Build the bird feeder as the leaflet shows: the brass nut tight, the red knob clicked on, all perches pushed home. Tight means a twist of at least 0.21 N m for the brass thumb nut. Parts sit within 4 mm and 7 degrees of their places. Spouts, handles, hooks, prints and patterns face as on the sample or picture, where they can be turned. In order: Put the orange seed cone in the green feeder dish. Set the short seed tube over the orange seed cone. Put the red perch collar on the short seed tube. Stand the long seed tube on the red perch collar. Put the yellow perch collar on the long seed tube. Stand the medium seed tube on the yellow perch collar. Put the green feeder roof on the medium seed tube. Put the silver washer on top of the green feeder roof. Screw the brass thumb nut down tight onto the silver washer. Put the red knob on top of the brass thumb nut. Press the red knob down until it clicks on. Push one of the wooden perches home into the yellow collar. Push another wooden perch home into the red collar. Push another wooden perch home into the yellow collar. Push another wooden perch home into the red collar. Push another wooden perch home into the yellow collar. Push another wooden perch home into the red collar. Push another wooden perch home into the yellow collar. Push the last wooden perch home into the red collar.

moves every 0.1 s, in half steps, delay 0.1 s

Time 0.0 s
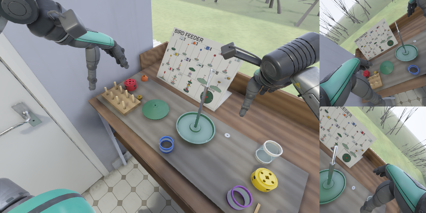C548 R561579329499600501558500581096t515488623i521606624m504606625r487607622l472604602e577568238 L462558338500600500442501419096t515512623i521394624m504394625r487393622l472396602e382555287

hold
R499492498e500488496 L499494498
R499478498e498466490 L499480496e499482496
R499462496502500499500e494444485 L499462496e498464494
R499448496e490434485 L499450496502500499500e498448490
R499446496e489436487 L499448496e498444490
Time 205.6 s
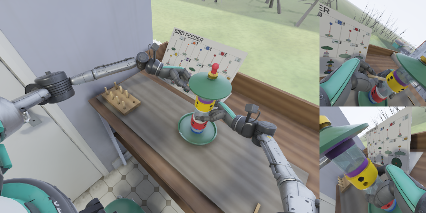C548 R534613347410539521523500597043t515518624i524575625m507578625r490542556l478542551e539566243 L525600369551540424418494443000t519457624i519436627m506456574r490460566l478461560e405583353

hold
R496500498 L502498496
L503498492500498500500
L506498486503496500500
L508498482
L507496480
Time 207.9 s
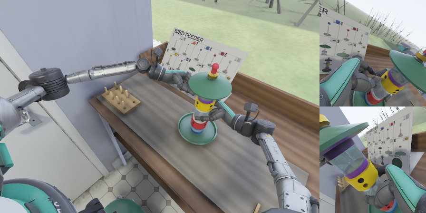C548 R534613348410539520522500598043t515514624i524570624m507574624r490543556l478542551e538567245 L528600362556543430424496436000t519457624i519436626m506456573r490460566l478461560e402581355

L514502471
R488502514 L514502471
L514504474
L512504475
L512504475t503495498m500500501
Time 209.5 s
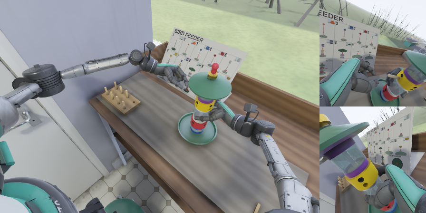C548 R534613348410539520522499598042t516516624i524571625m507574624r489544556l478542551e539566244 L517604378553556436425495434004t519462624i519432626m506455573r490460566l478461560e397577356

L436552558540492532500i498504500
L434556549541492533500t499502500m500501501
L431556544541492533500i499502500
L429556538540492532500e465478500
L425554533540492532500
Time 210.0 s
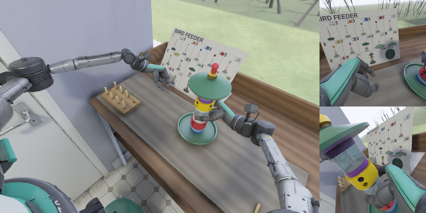C548 R534613348410538520522499598042t516516624i523571625m506575624r489544556l478542551e539567244 L500619394535587466432499427009t516470624i516435626m506457574r490460566l478461560e389572357

L418550526540492532500
L414544519538492533500
L410526511538492533500
L408510503540492532500
Rt503547483 L410486490540492532500
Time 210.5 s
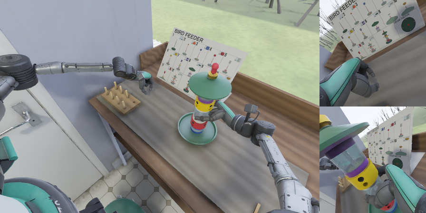C548 R534613348410538520522499598042t516516624i523571625m506575624r489544556l478542551e539567244 L477632402509600500437506423009t516470624i515436626m506457574r490460566l478461560e378569355

L416468479538492533500
L429458473537492531500
L443464473533494527500
L460488477523496519500
L474514483512496513500t498501501
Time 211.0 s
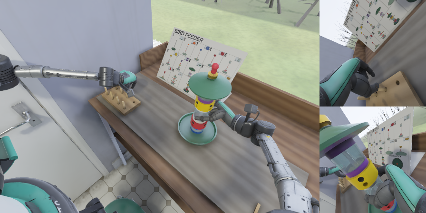C548 R534613348410538520522499598042t516516624i523571625m506575624r489544556l478542551e539567244 L456625399482593533440516422009t517470624i515436626m506457574r490460566l478461560e367566351

L483534491505498509500t496502501
L492536494t498501501
R500502497 L496528496500500500500
Rt502547483 L500516497t501500500
hold
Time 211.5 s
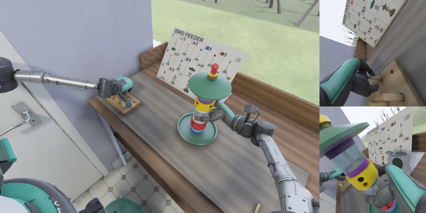C548 R534613347410538520522499598042t516516624i523571625m506575624r489544556l478542551e539567244 L452631397475589538440517422010t514471625i515436626m506457574r490460566l478461560e366568351

hold
L500500500
hold
Lt502498500i501502500
Lt502496500i501503500
hold
Lt501496500i501503500
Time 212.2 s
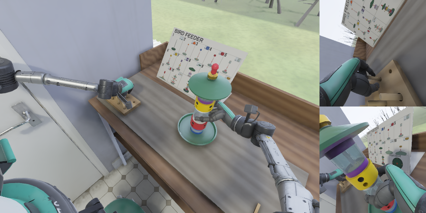C548 R534613347410538520522499598042t515516624i523571625m506575624r489544556l478542551e539567244 L452632397476589538440517422008t517470625i516437626m506457574r490460566l478461560e367568351

Rt501547483 Lt501496499i501504499
Lt501495499
Lt501496499i501504499
Lt501497500i501504499
Lt500497500
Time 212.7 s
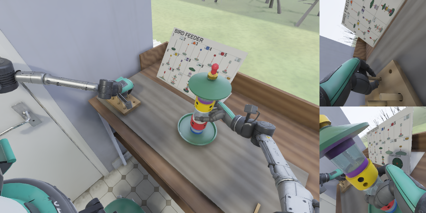C548 R534613347410538520522499598042t515516624i523571625m506575624r489544556l478542551e539567244 L452632397476589538440517422000t518464624i517440625m506457574r490460566l478461560e367568351

Lt501497500
hold
Lt501496499
Lt501495499
L500500500i501504499
L500494500
L500486500
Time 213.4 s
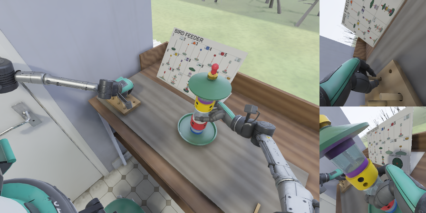C548 R534613347410538520522499598042t515516624i523571625m506575624r489544556l478542551e539567244 L452632396476589538440517422000t518462625i518441625m506457574r490460566l478461560e367568351

L500474500t501496499e497488500
L500464500t502496499e497484500
Rt500547483m500478492 L503454500
L509452498496500498500t502496499
L519460494489502491500
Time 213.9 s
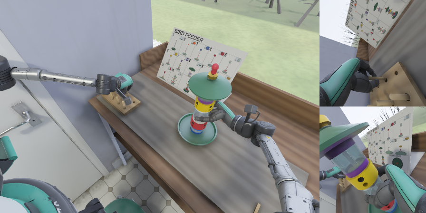C548 R534613347410538520522499598042t515516624i523571625m506575624r489544556l478542551e539566244 L452625396476589538440517422000t520462625i519441626m506457574r490460566l478461560e366566351

L533472489482504484500t500496499
L549488485474504478500
L562500482467506473500
L569508478463506469500
L570510476462506467500
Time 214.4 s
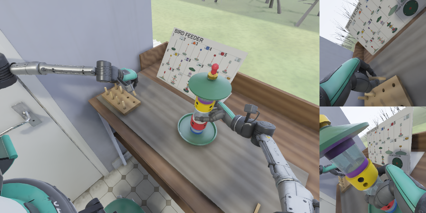C548 R534613347410538520522500598042t515516624i523571625m507575624r489544556l478542551e539566244 L463619393492597521439512421000t521462625i519441626m506457574r490460566l478461560e367564352

L570512476461506466500
L569512478461508466500
L569512478462508464500e527506508
L572514478463506466500e529512508
L572514478462506467500e534520507
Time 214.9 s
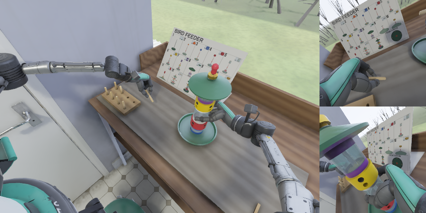C548 R534613347410538520522500598042t515516624i523571625m507575624r489544556l478542551e539566244 L482623385522597486436503423000t520462625i519441626m506457574r490460566l478461560e374567354

L570518476462506467500
L572514478462506464500
L570518476461506466500
L572518478462506467500
L572518475462506467500
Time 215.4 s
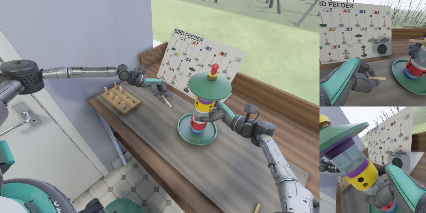C548 R534613347410538520522500598042t515516624i523571625m507575624r489544556l478542551e539566244 L502626378547575453432497427000t520462625i519441626m506457574r490460566l478461560e384575355

L569518472466504469500
L564516472469504472500
L552512471477502478500
L540508469485502487500
L524502476
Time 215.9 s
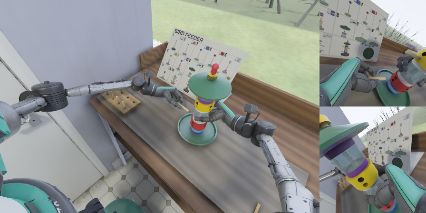C548 R534613347410538520522500598042t515516624i523571625m507575624r489544556l478542551e539566244 L520629370560544433427494432000t520462625i519441626m506457574r490460566l478461560e399593350

L513500485497500497500
L506500492
hold
hold
hold
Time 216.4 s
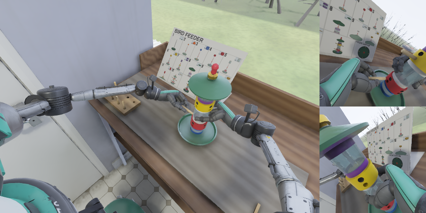C548 R534613347410538520522500598042t515516624i523571625m507575624r489544556l478542551e539566244 L524629366561540431427494432000t520462625i519441626m506457574r490460566l478461560e401595348

L503500500501508501500
L504500499503516503500
L509498498506522503500
L512498495506524503500
L512500489503518503500
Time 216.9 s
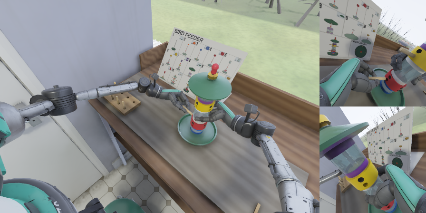C548 R534613347410538520522500598042t515516624i523571625m507575624r489544556l478542551e539566244 L524630366551543426419495441000t520462625i519441626m506457574r490460566l478461560e406595348

L509500486501510501500
L506500489e504494502
L505498490
Li500503499
Lt499496499
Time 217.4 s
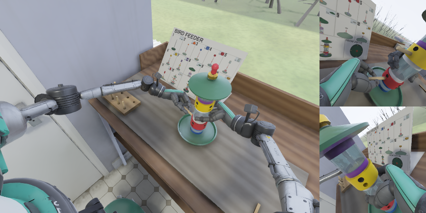C548 R534613347410538520522500598042t515516624i523571625m507575624r489544556l478542551e539566244 L525630364546544423416494446000t520462625i519441626m506457574r490460566l478461560e411593348

hold
hold
hold
L504500496500504500500t500496499
L503500497500506500500
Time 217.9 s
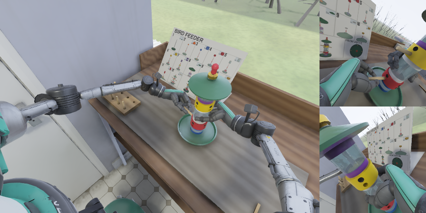C548 R534613347410538520522500598042t515516624i523571625m507575624r489544556l478542551e539566244 L525630364546544423416494447000t519462625i519440625m506457574r490460566l478461560e411593348

L503500500503506500500
L500500500
L500500500i500503499
L500500500500496500500t501496499
hold
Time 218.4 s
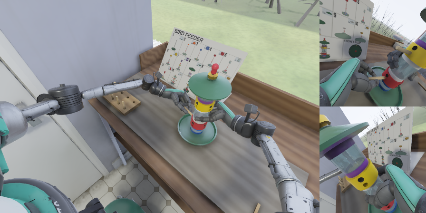C548 R534613347410538520522500598042t515516624i523571625m507575624r489544556l478542551e539566244 L526630364544545422414495449000t519462625i519440626m506457574r490460566l478461560e413593348

L499500499500496500500
L499500499500496500500
L499500499500496500500
L501500499500496500500
L501500499501496501500t500496499
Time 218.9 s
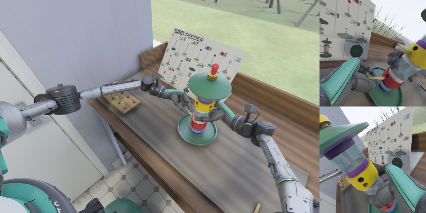C548 R534613347410538520522500598042t515516624i523571625m507575624r489544556l478542551e539566244 L525630364547545424416495446000t520461625i519440626m506457574r490460566l478461560e410593348

L501500499501496501500
L501498499500496500500t499496499
L501500499500496500500
L500500497500496500500
L500500497500496500500
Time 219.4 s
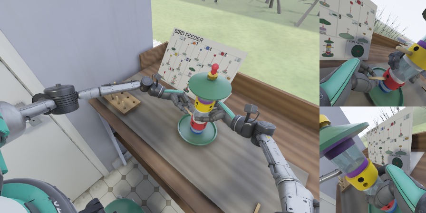C548 R534613347410538520522500598042t515516624i523571625m507575624r489544556l478542551e539566244 L526630364549546426418495443000t519461625i519440625m506457574r490460566l478461560e408593348

L500500497500496500500
L501500499500496500500
L501500499500494500500
hold
L500500497501496501500
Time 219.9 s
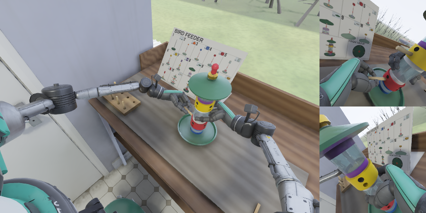C548 R534613347410538520522500598042t515516624i523571625m507575624r489544556l478542551e539566244 L526630364552546428421495439000t519461625i519440625m506457574r490460566l478461560e406593349

L500500497501496501500
L500500497501496499500
L501500499501496499500
L501500499500496500500
L503500497500496500500
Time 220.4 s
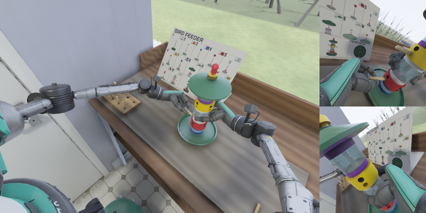C548 R534613347410538520522500598042t515516624i523571625m507575624r489544556l478542551e539566244 L525630364555546430423496437000t519462625i519440625m506457574r490460566l478461560e404593349

L502500496500496500500
L503500494
L505500493
Lt502496499
L505500493t503496499
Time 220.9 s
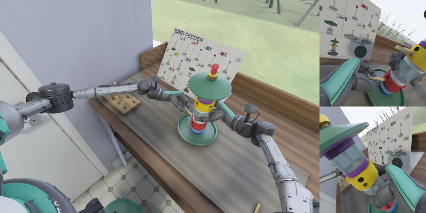C548 R534613347410538520522500598042t515516624i523571625m507575624r489544556l478542551e539566244 L526630364556546432424496435000t518461625i519440625m506457573r490460566l478461560e403593350

L505500493t504496499
hold
hold
R499502501 L509500489503506503500t501496499
R497502506 L513500485506510503500
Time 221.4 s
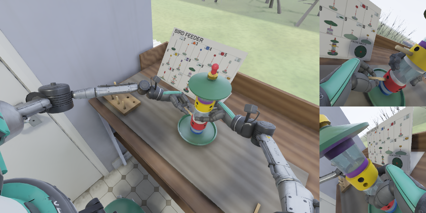C548 R534613347410538520522500598042t515516624i523571625m507575624r489544556l478542551e539566244 L526630364556546432424496435000t520462625i519440625m506457573r490460566l478461560e403593350

R495502507 L515500481
R494502508 L512500486t499497499
R495502510 L509500489t499499500
L508500490
Rt500548483i499479493 L503502494
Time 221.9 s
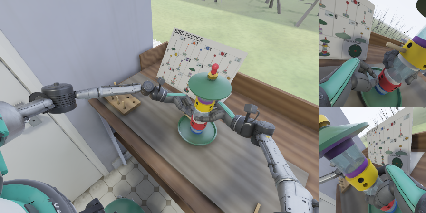C548 R534613347410538521522500598042t515515624i523570625m507574624r489544555l478542551e538567244 L529630359553549430422496438000t520458624i519443625m506457574r490460566l478461560e406593349

hold
Lt500499500
hold
R500500503500500500500
Lt500498499
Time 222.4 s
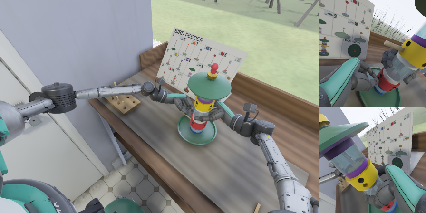C548 R533613348410539520522500598042t515515624i525570625m508574624r489544555l478542551e538567245 L529630358553549430422496438000t520457624i519443625m506457574r490460566l478461560e406593349

hold
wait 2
L500498503t495511501i498497501
L500496503t495514501i497493501
L498492504
L497490506
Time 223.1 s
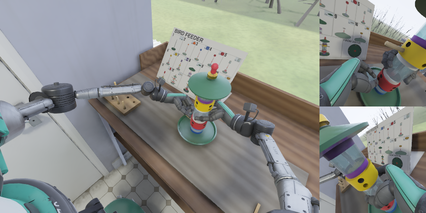C548 R533613348410539520522501597042t515515624i526570625m508574624r489544556l478542551e538566245 L529629359553549430422496438001t516464624i517440625m506457574r490460566l478461560e406592349

L492488515i499499500
L486486523
Rt502548482i496480493m498478491 L480484534
L475486541
L477488543
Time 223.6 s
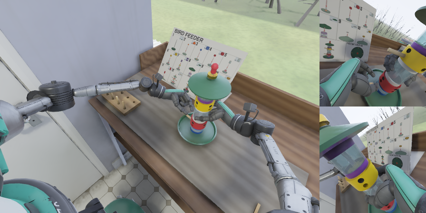C548 R533613348410539520522501598042t515515624i525570625m508574624r489544555l478542551e538566245 L526626363553549430422496438009t515470625i516437626m506456574r490460566l478461560e404591350

L480492540
L484494530
L489496518
L494498508
L498500504
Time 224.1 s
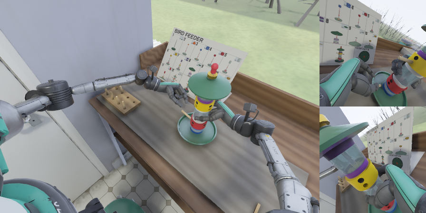C548 R533613348410538520522500598042t515515624i524570625m507574624r489544555l478542551e538566245 L521624371553549430422496438009t515470625i516437626m506456574r490460566l478461560e403590351

hold
hold
hold
L500500500504498502500
L497502500508496506500
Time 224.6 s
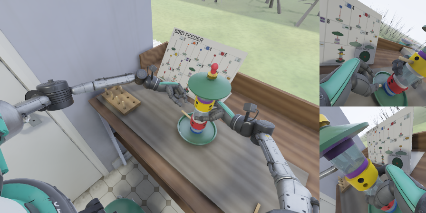C548 R533613348410538520522500598042t515515624i524570625m507574624r489544555l478542551e538566245 L521624372553549431422496438009t515470625i516437626m506456574r490460566l478461560e403590351

L496502498516494512500
L496502498522492515500
L496502498526490520500e483444520
L494506497527488521500
L497508497525490518500
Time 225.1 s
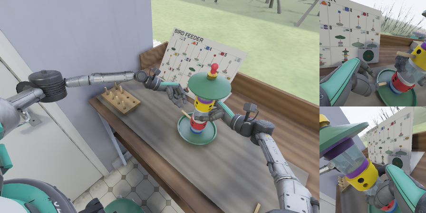C548 R533613348410538520522500598042t515515624i524570625m507574624r489544555l478542551e538566245 L520625372550567445427498432009t515470625i516437626m506456574r490460566l478461560e400583354

L502514493519492512500
L506518492511496509500
L508520490504498504500
L507516493
L504510496
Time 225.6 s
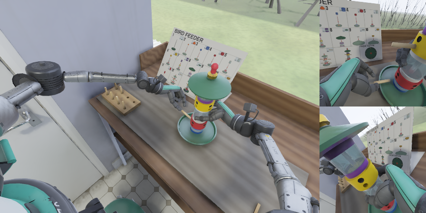C548 R533613348410538520522500598042t515515624i524570625m507574624r489544555l478542551e538567245 L521629370546577456431500428009t515470625i516437626m506456574r490460566l478461560e400576356

L503504500
L501502501
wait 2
L500502500
L501504499
L501506499
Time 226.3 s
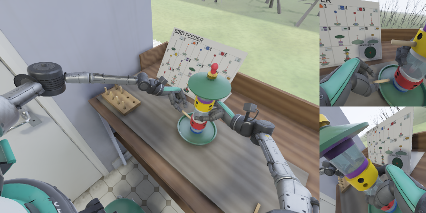C548 R533613348410538520522500598042t515515624i524570625m507574624r489544555l478542551e538566245 L522630370546577456431500428009t515470625i516437626m506456574r490460566l478461560e401577356

L501508499
L503510497
Rt503548483 L504510499
L504510499
L503510497
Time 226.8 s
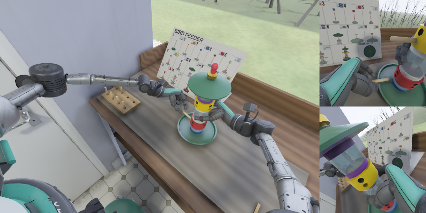C548 R533613348410538520522500598042t515515624i524570625m507574624r489544555l478542551e538567245 L522633369546577456431500428009t515470625i516437626m506456574r490460566l478461560e402577355

L501510499
L500510500
L501508501
L501508501
hold
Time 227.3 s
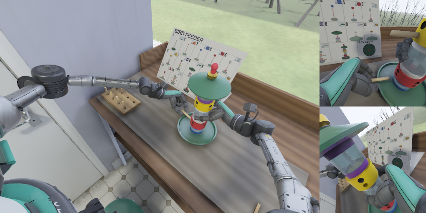C548 R533613348410539520522500598042t515515624i524570625m507574624r489544555l478542551e538567245 L523635369546577456431500428009t515470625i516437626m506456574r490460566l478461560e403579355

L499502501
hold
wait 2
Lt500494500i500505500
hold
Lt500494500i500506500
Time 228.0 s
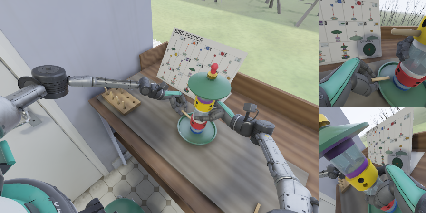C548 R533613348410539520522500598042t515515624i524570625m507574624r489544555l478542551e538567245 L523636369546577456431500428005t515468625i516439626m506457574r490460566l478461560e403579355

L500500500t500494500i500506500
Lt500494500i501506500
Lt501496498i501504498l500500499
Lt501491496i501509496m500500497r500500498l501500498
Lt502487494i502513494r500500497l501500497
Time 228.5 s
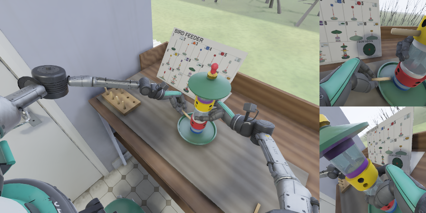C548 R533613348410539520522500598042t515515624i524570625m507574624r489544555l478542551e538567245 L523636369546577456431500428000t515464625i516443626m506457574r490460566l478461560e403579355

Lm501500497
Lt502489497i502510497m501500497r500500497l501500497
Ri497479492 Lt501493498i501506498m500500497r500500497
Lt501494499i501505499m500500497l500500498
Lm500500497r500499497l500499498
Lm500500497
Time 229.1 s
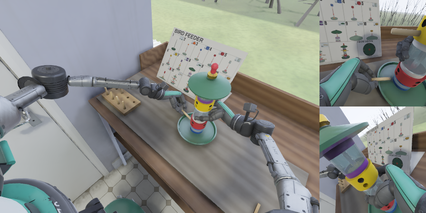C548 R533613348410539520522500598042t515515624i525570625m507574624r489544555l478542551e538567245 L523636369546577456431500428000t515463624i516443625m506456569r490460561l479461555e403579355

hold
L500498500
L500494500
L500488503
L500484503501500501500
L499480501
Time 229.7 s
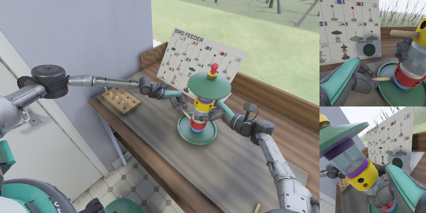C548 R533613348410539520522500598042t515515624i525570625m507574624r489544555l478542551e538567245 L523635369546577456431500428000t515463625i516443626m506456566r490459559l479460554e403579355

L496476504500502500500
L495476507
L495480507
L494486505500500500500
hold
